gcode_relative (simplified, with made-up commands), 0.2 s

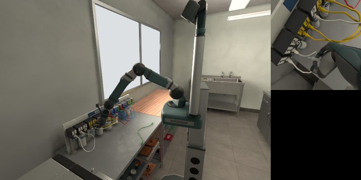R 656 291 226, 47 71 -53, 7 -63 -78, 0, tips 18 36 105, 18 58 107, 6 45 63. Base. Camera -6 1002 768, 37 -90 -25, -93 -37 -4

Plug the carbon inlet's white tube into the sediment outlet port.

G91 G1 X32.5 Y-3.2 Z-21.0 A1.3 B3.3 C-6.9 S0.0
